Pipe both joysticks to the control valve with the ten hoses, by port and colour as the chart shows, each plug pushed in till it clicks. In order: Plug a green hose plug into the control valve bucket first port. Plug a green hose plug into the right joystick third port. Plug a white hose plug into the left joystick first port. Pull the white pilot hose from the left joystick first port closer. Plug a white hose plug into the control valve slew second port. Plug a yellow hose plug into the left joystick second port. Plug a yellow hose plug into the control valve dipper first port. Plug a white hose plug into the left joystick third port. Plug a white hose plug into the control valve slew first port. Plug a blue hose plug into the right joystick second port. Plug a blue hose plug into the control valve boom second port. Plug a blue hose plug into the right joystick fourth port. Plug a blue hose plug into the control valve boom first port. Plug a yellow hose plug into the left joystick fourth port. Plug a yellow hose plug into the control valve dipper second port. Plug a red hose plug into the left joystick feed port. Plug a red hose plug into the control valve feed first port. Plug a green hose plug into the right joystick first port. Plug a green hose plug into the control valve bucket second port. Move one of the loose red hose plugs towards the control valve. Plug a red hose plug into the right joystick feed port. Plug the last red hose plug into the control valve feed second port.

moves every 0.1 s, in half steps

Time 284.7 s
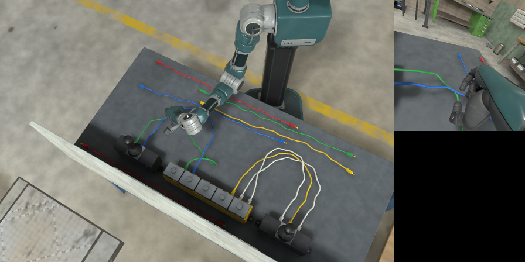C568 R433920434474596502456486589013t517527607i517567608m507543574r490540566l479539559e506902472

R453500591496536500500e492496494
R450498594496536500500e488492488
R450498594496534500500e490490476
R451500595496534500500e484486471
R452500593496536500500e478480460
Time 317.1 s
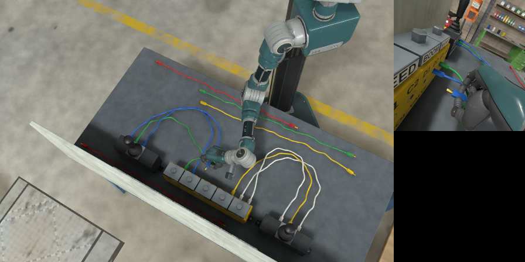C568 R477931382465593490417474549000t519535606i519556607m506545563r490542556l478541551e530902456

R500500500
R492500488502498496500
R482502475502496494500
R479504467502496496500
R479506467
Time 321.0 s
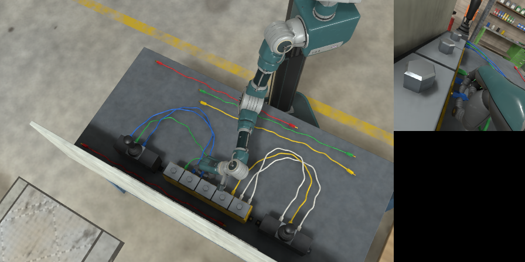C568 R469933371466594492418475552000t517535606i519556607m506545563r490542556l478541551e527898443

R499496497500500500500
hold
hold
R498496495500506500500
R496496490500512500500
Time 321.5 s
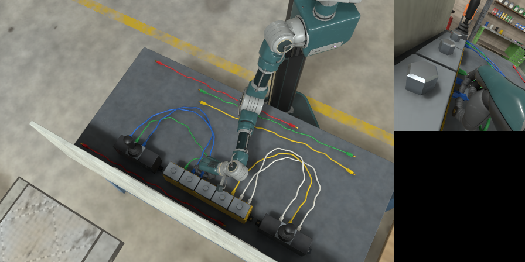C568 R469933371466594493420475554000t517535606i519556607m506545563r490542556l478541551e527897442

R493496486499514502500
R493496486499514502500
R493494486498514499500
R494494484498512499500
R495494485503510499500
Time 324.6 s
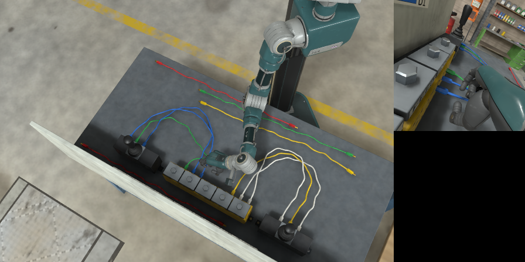C568 R478924374467594491417475550013t517527606i517567608m506544573r490540564l478539557e531900446

R599476513499482497500l501500502
R601488508499478497500
R600496505499476497500
R600498505498476495500
R602498504498476495500e532510531
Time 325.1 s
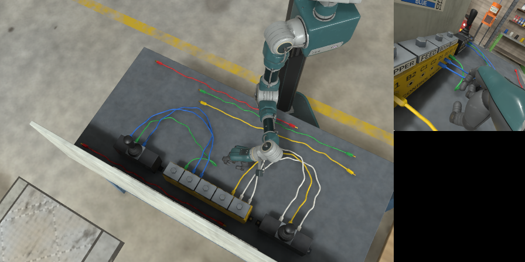C568 R507920376473595482407480531013t517527606i517567608m506544574r490540566l479539559e545905455

R603500502500474496500
R603500502500474496500
R602500504498476495500
R602500504498476495500e532502522
R601500503500476496500e527500518
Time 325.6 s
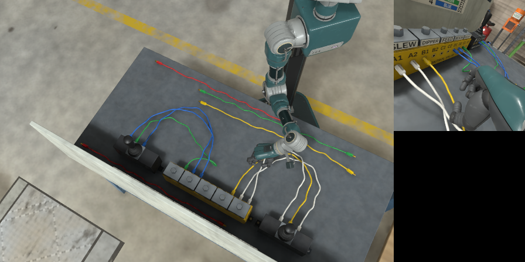C568 R532920376481595477402483511013t517527606i517567608m506544574r490540566l479539559e554907462

R601500503500476496500e517500511
R601500502500476496500e505500504
R601500502500474496500e501500498
R601500502500474496500e506500496
R602500504500476494500e508500490
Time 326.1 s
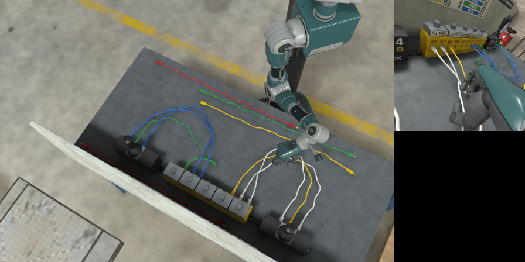C568 R562920377491596473402487487013t517527606i517567608m506544574r490540566l479539559e556907464

R602500504500476494500e510498487
R601500502500476494500e510496482
R601500502500476494500e508494475
R601500502502474496500e509494469
R601500503502474496500e512494466
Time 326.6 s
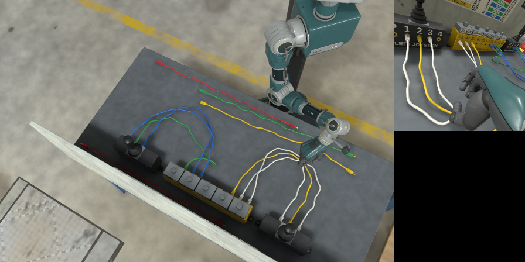C568 R589920377501596473407491465013t517527606i517567608m506544574r490540566l479539559e559905458

R601502503502476494500e516492463
R601502502502476494500e516488457
R601504502502474494500e516484452
R601510502502474494500e518484453
R597524502502476494500e516484457
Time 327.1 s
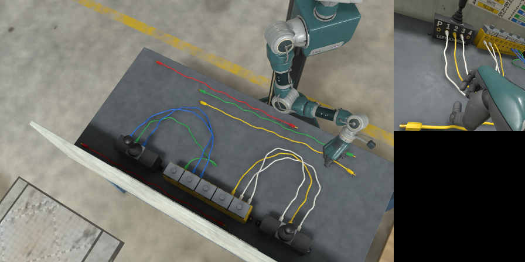C568 R616922378510597476417495445013t517527606i517567608m506544574r490540566l479539559e564902447

R588540502502476494500e513484460
R565552501504474495500e497488471
R539556501504474495500e486498487
R517548501502478496500e481504499
R506536502502484496500
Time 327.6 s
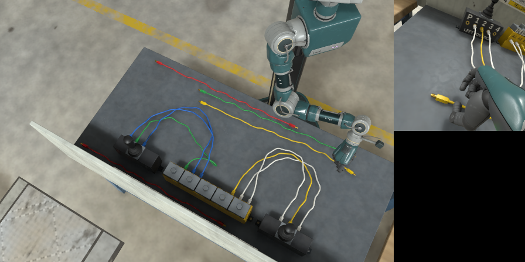C568 R629935378517597481430499429013t517527606i517567608m506544574r490540566l479539559e563900441

R502518501502490496500
hold
hold
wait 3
R500498504
hold
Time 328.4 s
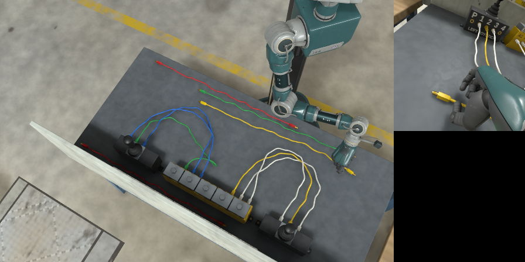C568 R629937378519597482432500427013t517527606i517567608m506544574r490540566l479539559e562901441

hold
R499500502
hold
R502500501
R513502495
R523506488499498502500
R525514487499496502500
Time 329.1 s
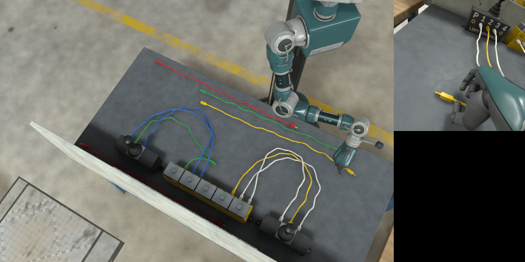C568 R631937377519597482432500426013t517527606i517567608m506544574r490540566l479539559e564900441

R519522491500496500500
R512526497500496500500
R505522498
R502514501500498500500
hold
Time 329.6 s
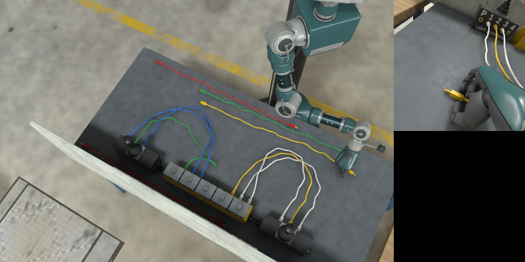C568 R634943375519597483434500424013t517527606i517567608m506544574r490540566l479539559e566900440

hold
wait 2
R501502503
R501504503498500499500
R501506503
R501506503
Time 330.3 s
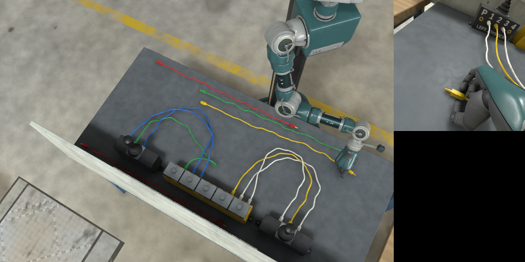C568 R634944375520597483435500424013t517527606i517567608m506544574r490540566l479539559e566900441

R501500503
hold
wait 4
R499500502t500500501i500499500
R499500502502500501500t500505500i500495500
R499500502503500499500
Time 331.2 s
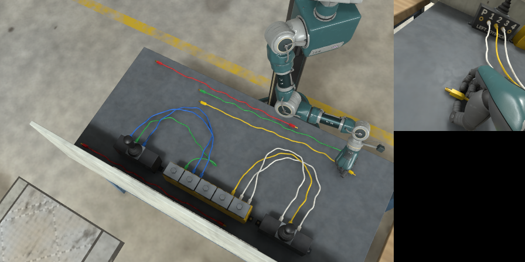C568 R634944375520597483435500424011t517528606i517565608m506544574r490540566l479539559e566900441

R500500500503500497500t500504500i501495500
R500498500503500497500t500502500i501495500
Ri501495500
Rt500502500i500495500
R501500503t501506496i501493495m500500499r500500499l500500499
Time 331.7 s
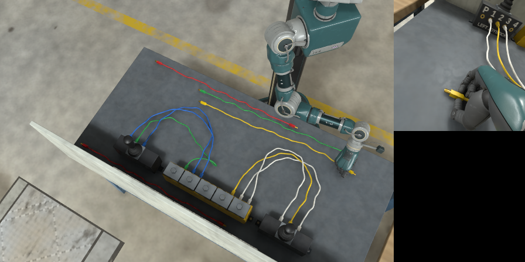C568 R634943375521597485435503424004t517532607i519559608m506544574r490540566l479539559e565900441

Rt502516491i503485490m500500497r500500497l500500497
Rt503523485i505480484
Rt503521487i504481487m500500497r500500497
Rt503523486i504479486m500500497r500500497l501501498
Rm500500497l501501498
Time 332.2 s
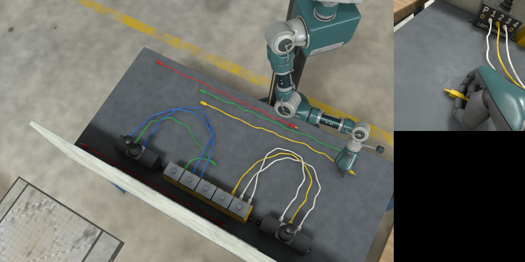C568 R634944375521597485435503424001t518535605i519557607m506544570r490540562l479540556e565900441

Ri504479486m500500497r500500497l501501498
Rm500500497r500500497l500500498
hold
Rm500500497r500501498l500500498
hold
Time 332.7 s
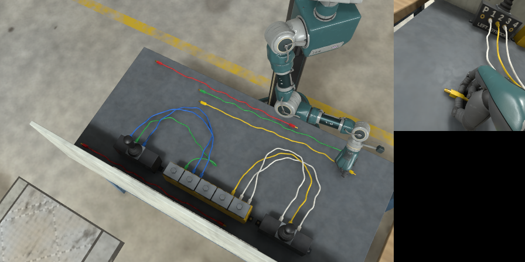C568 R634944375521597485435503424000t518535606i519557607m507544565r490540558l479540553e566900441

R501496503
R501490503m500501498r500501499l500501499
R499478502501506498500
R497462501501514498500e509494489
R490446498503522497500r499501499e505488474
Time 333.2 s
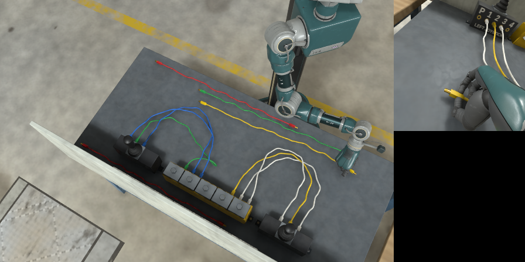C568 R633939375521597485431504428001t518535606i519557607m507545562r490541557l478541551e566899440

R479436493504528495500e504486471
R459434485505532493500e499488478
R440442477505534493500e489494485
R425456473505534493500e479498487
R417468469505534493500e474500489
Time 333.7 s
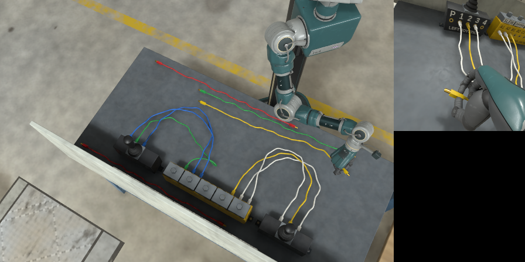C568 R621924370522596483414511450001t518535606i519557607m507545562r490542556l478542551e564897435

R414478468503534493500e471498492
R414486468502532494500e470498494
R411492469502532494500e470500494
R413494470500534494500e471500492
R412496467500534494500
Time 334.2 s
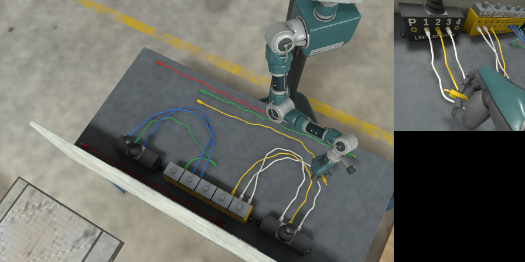C568 R597921360523595479404518479001t518535606i519557607m507545562r490542556l478542551e556897433

R412496467501534492500
R412498467501534492500
R414498468499532493500
R414496468498532495500e473490486
R412498467499534493500e473488482
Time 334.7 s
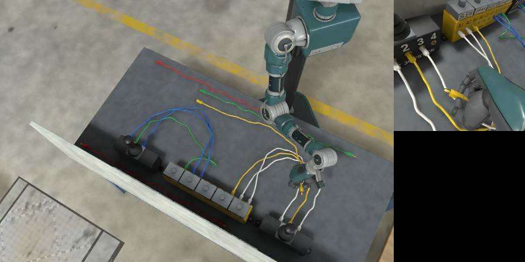C568 R574921351522593472404526508001t518535606i519557607m507545562r490542556l478542551e549896431

R417506465499534493500
R422520463497532492500
R438530463496532494500
R455538468496534494500
R475536477496532494500
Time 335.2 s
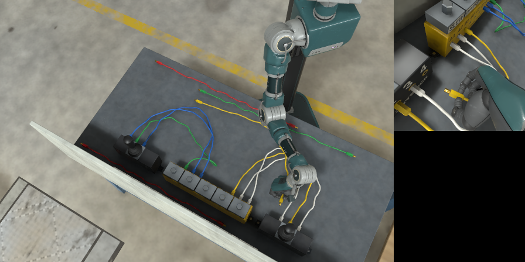C568 R555927340519591464413533537001t518535606i519557607m507545562r490542556l478542551e547893426

R487528486496526494500
R494518493497518497500
hold
hold
R501498503
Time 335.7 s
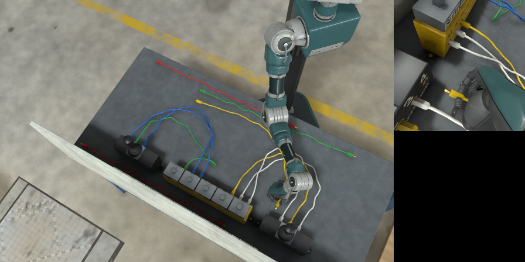C568 R553931337517590460420536548001t518535606i519557607m507545562r490542556l478542551e550892424

hold
R497498497500502500500
R492498488499504497500
R487500479499504497500
R481502473
R482500471
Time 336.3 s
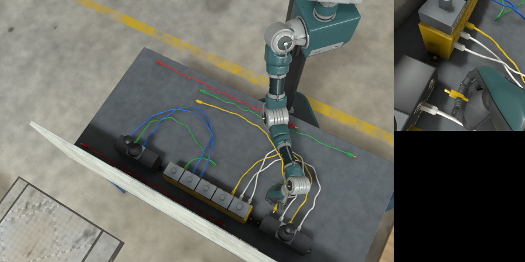C568 R550932333517590460421537549001t518535606i519557607m507545562r490542556l478542551e550890421

R486498477
R490496483
R492496488
R493496491
R494498493
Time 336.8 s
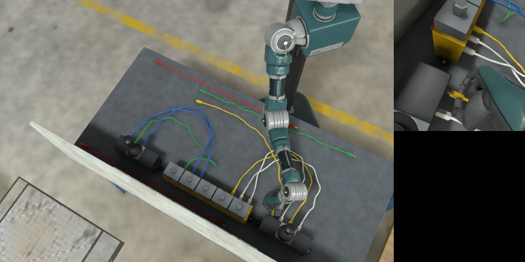C568 R547932328517590460421537549001t517535606i519557608m507545562r490542556l478542551e549886417

R496498494
hold
hold
R494496493503506499500
R492496488505510498500
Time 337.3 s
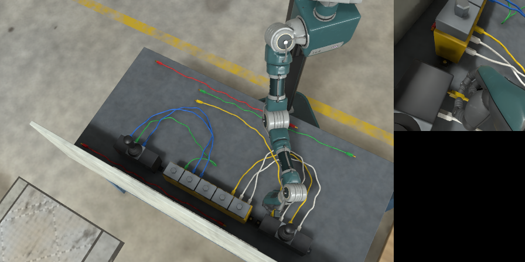C568 R547932327517590461422537551001t517535606i519557608m507545562r490542556l478542551e549885415

R493496486506512496500
R493494486506512496500
R491494485506512496500t506522485i505478484r500501499
R490494483506510496500
R491494485506506496500
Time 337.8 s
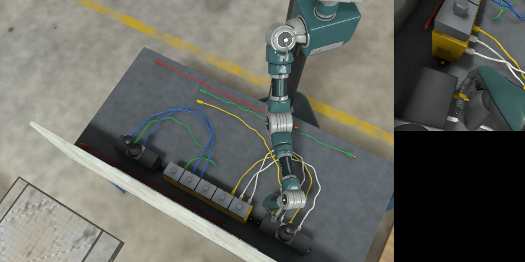C568 R547932325516592465429535561000t513536605i518558609m507545562r490543556l478542551e551878409

R491492485504504495500
R490492487502502496500t507521486i505477483
hold
hold
hold
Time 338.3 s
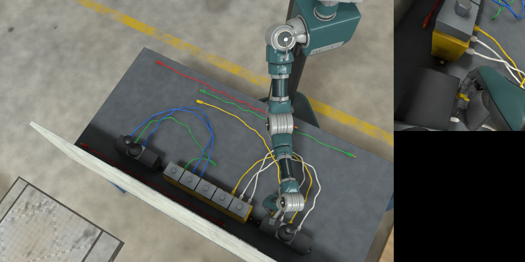C568 R546932325518593468431535563000t512536605i519558609m507545562r490543556l478542551e551876407

R491494490497498501500
hold
R489494489497498501500
hold
hold
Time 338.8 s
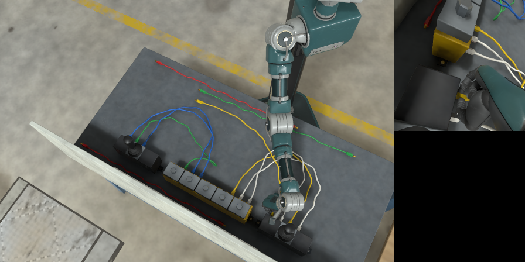C568 R546932325518593468430535562000t512536605i519558609m507545562r490543556l478542551e551876407

R491498490491502505500
R491502490488504508500
R496500490494510504500
R497498486505514498500
R497494486512508492500
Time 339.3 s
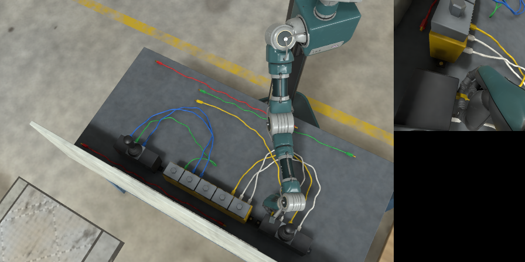C568 R546932325514593466434535567000t511537605i519558609m507545562r490543556l478542551e552876407

R497490488513498490500
R493488491506488492500
R490488493499482497500
R490488493496486500500
hold
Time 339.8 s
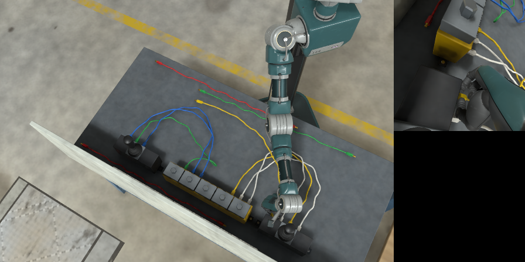C568 R546931325521593472429535562000t511537605i519558609m507545562r490543556l478542551e551874405

R492490492497498501500
hold
hold
R495494496491498505500
R498496499485496509500
R502500505482494512500
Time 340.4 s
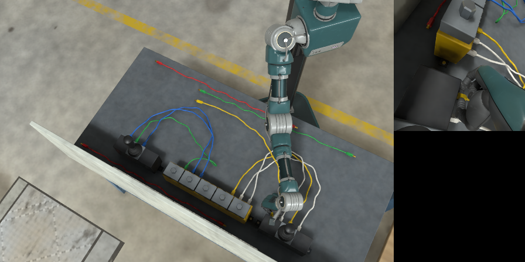C568 R546932325520593469428535559000t512536605i519558609m507545562r490543556l478542551e551878408

R503500508483494510500e488536534
R504500510486492507500
R504500510491488505500
hold
hold
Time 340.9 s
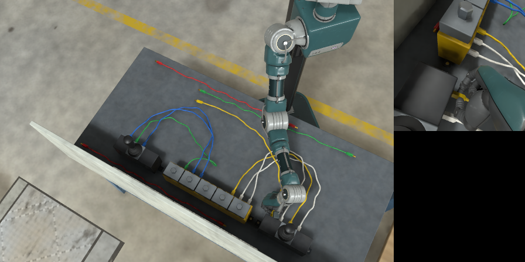C568 R546932325517590460421537549000t514536606i519557609m507545562r490543556l478542551e548885415

hold
R501498503
hold
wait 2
Rt503514492i503485490
Rt500502499i500497499
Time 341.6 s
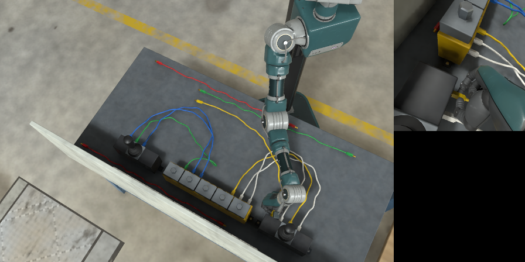C568 R546932325517590460421537549001t514536606i518557609m507545562r490543556l478542551e548885415

R502498505t500499500i500501500
Rt500498500
Rt500498500i500502500
Rt500497500i500503500
Rt500496500i500504500
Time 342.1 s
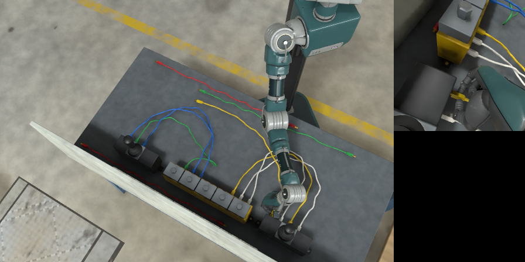C568 R546932326517590460421537549006t514532606i518560609m507545562r490543556l478542551e548885415

hold
R504498506500498500500t501500500i500502499m500499504r500498502l500499502
R511498515497494501500t502502500m500498507r500498506l500498505
R517500522497492501500t502502500i499500499m500498508r500500505l500499504
R516502524m500500506r500500503
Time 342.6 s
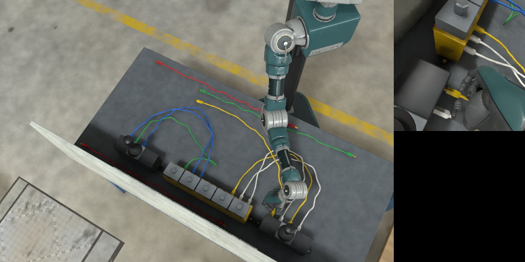C568 R548932329518590459419537546006t516532606i518563608m507543570r490541561l478540555e548887418

R511502520t502500501i500499500m500501505r500500502l501500502
R506502511r500500502
R502502505t501500500r500500502l500500502
Rr500500502l500500502
Rr500500502
